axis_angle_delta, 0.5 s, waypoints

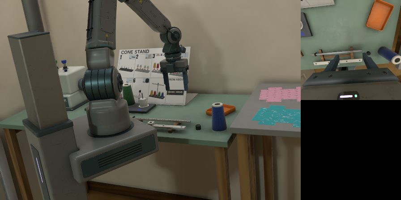R 444 117 159, 0 0 -100, 50 -87 0, 74. Base. Camera -426 -1098 595, 49 82 -30, 83 -55 -13

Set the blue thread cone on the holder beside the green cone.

position: 4.6 -19.6 -1.6; rotation: -1.00 -0.02 -0.07 0.5
base: 0.0 0.0 0.0
